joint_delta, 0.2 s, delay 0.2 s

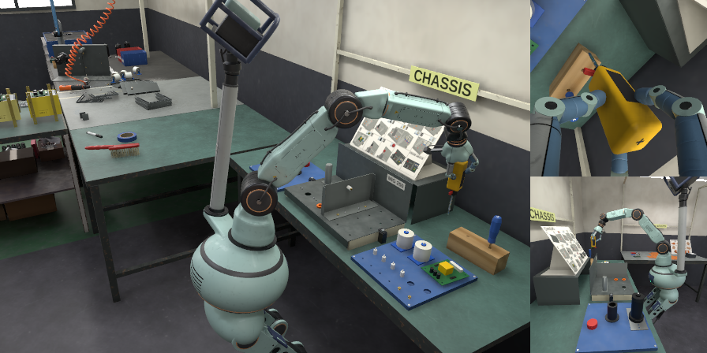R joints 26 28 65 27 61 -52, 626 -204 305, 44 16 -88, 84 27 47, 40, tips 0 -24 145, 25 15 146, -26 16 145. Torso joints 251. Base. Camera -565 -1111 961, 40 80 -45, 90 -45 0

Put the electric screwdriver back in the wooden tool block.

R512620333453507636485t501525487i447480454m550477456 B500500500
